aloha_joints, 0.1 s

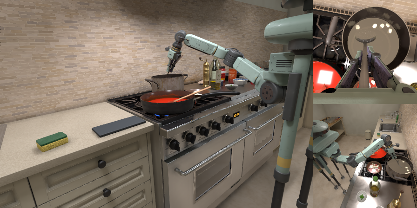R joints 22 112 -72 63 -93 92 27, 899 151 1117, 46 10 -88, 28 -96 4, 13. Torso joints 608. Base. Camera -186 856 1224, 85 -45 -27, -49 -87 -6
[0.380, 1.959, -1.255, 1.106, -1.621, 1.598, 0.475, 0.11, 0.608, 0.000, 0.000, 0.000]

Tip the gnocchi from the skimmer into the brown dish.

[0.383, 1.934, -1.269, 1.153, -1.658, 1.545, 0.733, 0.00, 0.608, 0.000, 0.000, 0.000]
